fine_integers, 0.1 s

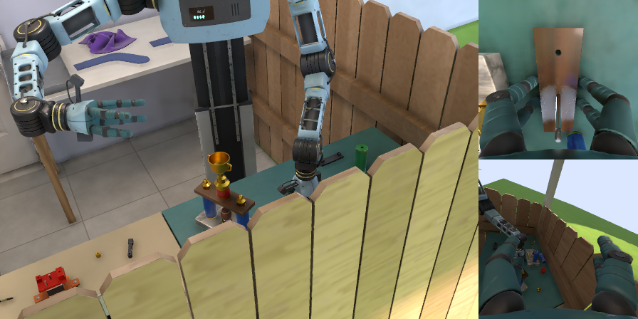R 542 -227 497, 16 98 -7, 93 -13 35, 112, tips 19 -66 131, 19 66 131, -19 66 131, -19 -66 131. L 412 187 14, 0 0 -100, -95 -32 0, 59, tips 19 38 131, 19 -37 131, -19 -38 131, -19 38 131. Base. Camera 1414 -75 1035, -78 6 -62, 14 99 -8
54167,-22689,49696,-12048,-14691,-15323,11170,1857,-6584,13116,1857,6569,13122,-1857,6569,13122,-1857,-6568,13122,41175,18663,1425,25481,-18363,-25,5915,1893,3818,13065,1857,-3716,13093,-1857,-3760,13093,-1857,3800,13076,0,0,0

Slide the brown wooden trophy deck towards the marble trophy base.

54177,-22697,49696,-12051,-14686,-15318,11170,1857,-6583,13116,1857,6567,13122,-1857,6567,13122,-1857,-6567,13122,41176,18656,1385,25470,-18353,-50,7107,1892,4258,13064,1857,-4516,13093,-1857,-4305,13091,-1857,4200,13076,-9,9,0
